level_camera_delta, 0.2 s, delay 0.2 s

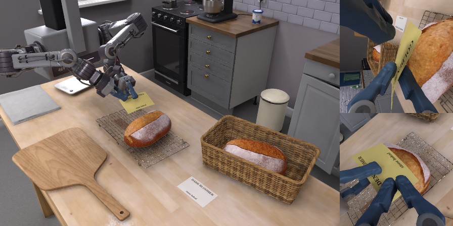R -181 573 1015, 71 69 11, 15 0 -99, 0. L -148 602 1062, 57 41 -71, -25 91 32, 1. Base. Camera 799, 0 54 84, 100 1 0

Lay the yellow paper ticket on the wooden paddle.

L500500500500500500499 B423403501
